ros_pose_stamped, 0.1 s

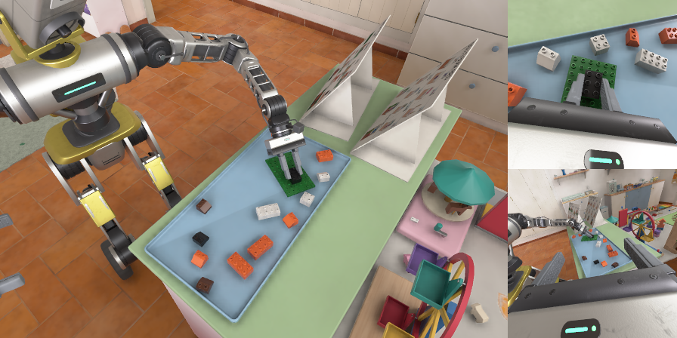R 456 -239 342, 10 98 -17, 99 -10 3, 110. L 470 394 33, 67 -20 -72, -29 -96 0, 30. Base. Camera 856 -93 774, -49 42 -76, 65 76 0
right_pose: {position: {x: 0.4557, y: -0.2388, z: 0.3421}, orientation: {x: -0.560, y: -0.518, z: -0.487, w: 0.425}}
right_gripper: {position: 0.1100}
left_pose: {position: {x: 0.4696, y: 0.3937, z: 0.0332}, orientation: {x: 0.917, y: -0.136, z: 0.372, w: 0.053}}
left_gripper: {position: 0.0301}
base: {forward: 0.0000, left: 0.0000, turn_left: 0.000}

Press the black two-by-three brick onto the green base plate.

right_pose: {position: {x: 0.4560, y: -0.2386, z: 0.3426}, orientation: {x: -0.560, y: -0.518, z: -0.487, w: 0.425}}
left_pose: {position: {x: 0.4698, y: 0.3936, z: 0.0332}, orientation: {x: 0.917, y: -0.136, z: 0.372, w: 0.053}}
left_gripper: {position: 0.0000}
base: {forward: -0.0001, left: 0.0000, turn_left: 0.000}
